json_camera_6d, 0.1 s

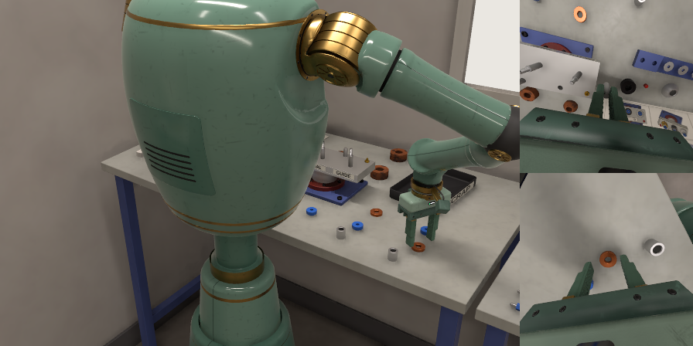R 378 152 1354, 3 89 46, -92 21 -33, 48. L 49 -145 1648, 3 89 46, -79 -26 55, 11. Base. Camera 798, -3 -89 -46
{"right": {"position": [0.378, 0.152, 1.354], "rotation": [0.389, 0.410, -0.825, -0.921, 0.205, -0.332], "gripper": 0.048}, "left": {"position": [0.049, -0.145, 1.648], "rotation": [-0.607, 0.385, -0.696, -0.794, -0.257, 0.550], "gripper": 0.011}, "base": [0.000, 0.000, 0.000]}

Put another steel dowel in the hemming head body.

{"right": {"position": [0.378, 0.152, 1.354], "rotation": [0.389, 0.410, -0.825, -0.921, 0.205, -0.332], "gripper": 0.048}, "left": {"position": [0.092, -0.164, 1.628], "rotation": [-0.607, 0.386, -0.695, -0.794, -0.257, 0.551], "gripper": 0.000}, "base": [0.000, 0.000, 0.000]}
